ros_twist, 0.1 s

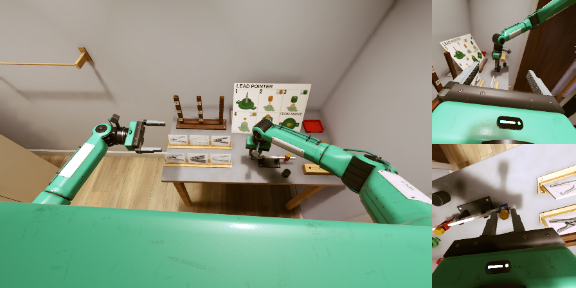R 596 -169 100, 0 0 -100, 9 100 0, 31. L 521 248 329, 8 -99 -7, -100 -8 -6, 110. Base. Camera 125 5 912, 54 3 -84, 6 -100 0

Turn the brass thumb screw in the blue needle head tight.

right_twist: {linear: {x: 0.001, y: -0.003, z: 0.001}, angular: {x: -0.01, y: 0.01, z: -0.05}}
right_gripper: {position: 0.000}
left_twist: {linear: {x: 0.000, y: 0.000, z: 0.000}, angular: {x: 0.00, y: 0.00, z: 0.00}}
left_gripper: {position: 0.110}
cmd_vel: {linear: {x: 0.000, y: 0.000}, angular: {z: 0.00}}
